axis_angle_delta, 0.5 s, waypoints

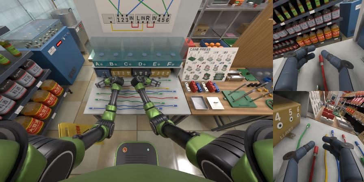R 645 -200 861, 4 -94 -34, -91 -18 38, 19, tips 0 -18 145, 12 18 146, -12 18 146. L 631 347 862, -4 94 -34, 92 -10 -38, 15, tips 0 15 143, 12 -16 145, -12 -16 145. Base. Head 0 55. Camera 106 0 1503, 57 0 -82, 0 -100 0

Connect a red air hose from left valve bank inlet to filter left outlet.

right position: 0.0 0.4 -3.2; rotation: -0.05 -0.08 -1.00 0.7; gripper: 0.0; thumb: 0.0 0.7 -0.1; index: 0.0 -0.7 -0.1; middle: 0.0 -0.7 -0.1
left position: 0.1 -0.3 -3.2; rotation: -0.06 0.18 -0.98 0.6; gripper: 1.7; thumb: 0.0 0.2 0.2; index: 0.0 -0.1 0.2; middle: 0.0 -0.1 0.2
base: 0.0 0.0 0.0
